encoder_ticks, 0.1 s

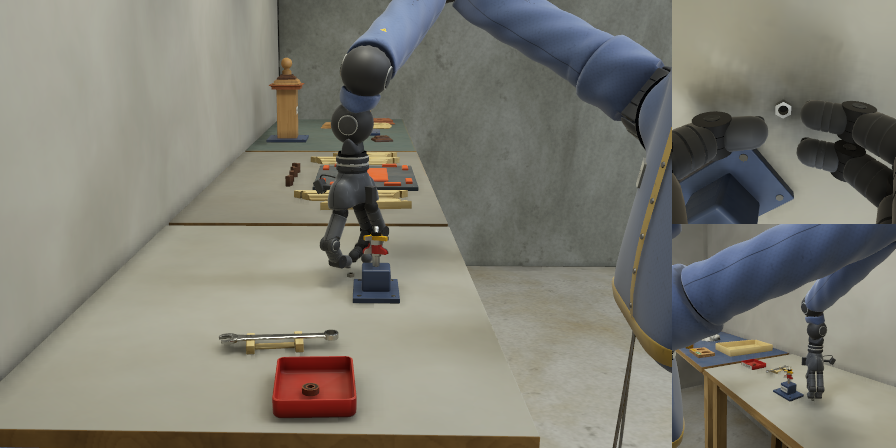R joints 126 33 -127 124 -62 16 -65, 632 -163 26, -1 -1 -100, -51 -86 1, 21, tips 0 -23 158, 15 21 160, -15 21 160. Torso joints 562. Base. Camera 447 1229 440, 15 -96 -23, -99 -15 -1
3476,2425,603,3457,1347,2228,1312,21,0,-23,158,15,21,160,-15,21,160,562,0,0,2048

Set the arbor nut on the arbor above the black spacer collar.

3473,2424,602,3457,1348,2225,1310,21,0,-23,158,15,21,161,-15,21,160,562,0,0,2048
